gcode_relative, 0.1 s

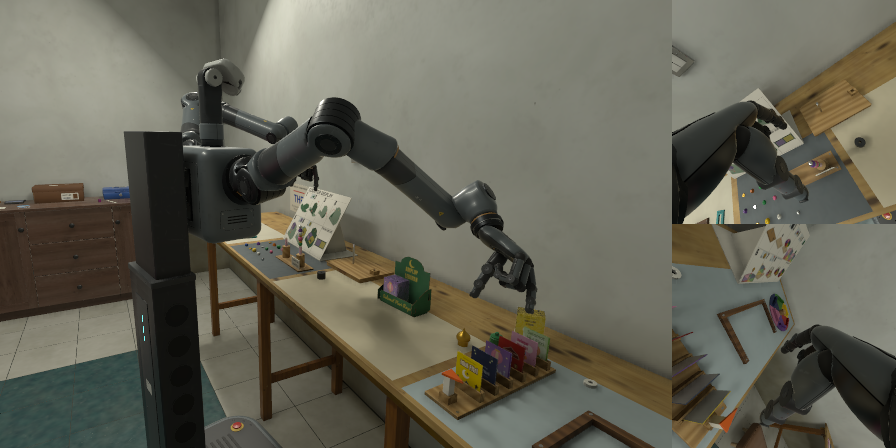R 284 -755 221, -51 -7 -86, 3 -100 7, 60, tips 17 -6 124, 28 98 125, 6 44 75, -13 40 67. L 470 141 337, -21 1 -98, -97 8 21, 60, tips 17 6 124, 28 -98 125, 6 -44 74, -13 -40 66. Base. Camera -431 -1083 518, 64 73 -21, 75 -66 2

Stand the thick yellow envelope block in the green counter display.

T1 G91 G1 X0.4 Y0.2 Z0.1 A0.0 B0.0 C0.0 S60.1
T2 G91 G1 X0.0 Y0.0 Z0.0 A0.0 B0.0 C0.0 S60.5
M100 (base) 0.0 0.0 3.1
